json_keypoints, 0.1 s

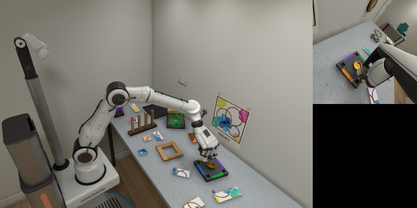R 621 -348 97, -1 1 -100, 4 -100 -1, 18, tips 21 38 176, 22 91 178, 9 64 89, -14 61 79, -31 59 72. Base. Camera -94 -799 903, 53 68 -51, 80 -60 2
{"arm": {"points": [622.3, -348.9, 216.8, 620.0, -328.7, 97.1, 621.4, -366.8, 96.7], "thumb": [21.1, 38.1, 176.0], "index": [21.8, 91.0, 177.6], "middle": [8.8, 63.9, 88.5], "ring": [-14.1, 61.0, 79.3], "little": [-30.9, 59.2, 72.0]}, "base": [0.0, 0.0, 0.000]}

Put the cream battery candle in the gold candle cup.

{"arm": {"points": [635.3, -379.6, 202.5, 635.4, -368.0, 82.5, 635.5, -390.6, 82.5], "thumb": [22.5, 50.1, 173.4], "index": [23.0, 79.0, 174.1], "middle": [8.7, 63.9, 88.5], "ring": [-14.3, 61.4, 78.9], "little": [-30.3, 59.1, 72.0]}}
